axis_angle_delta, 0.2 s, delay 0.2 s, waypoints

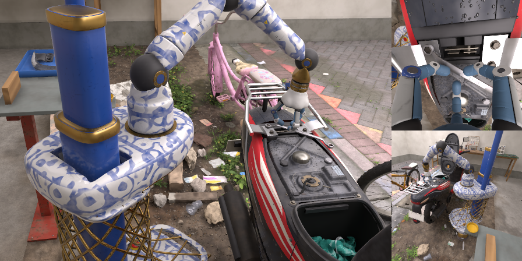R 466 -265 60, -3 9 -100, 27 -96 -10, 28, tips 0 -22 133, 19 11 133, -19 11 132. Base. Camera -671 -775 705, 68 55 -49, 64 -76 3

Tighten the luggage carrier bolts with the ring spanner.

position: 0.4 -0.9 1.1; rotation: 0.41 -0.90 -0.11 0.1; gripper: 2.8; thumb: 0.0 0.1 0.0; index: 0.0 0.0 0.0; middle: 0.0 0.0 0.0
base: 0.0 0.0 0.0
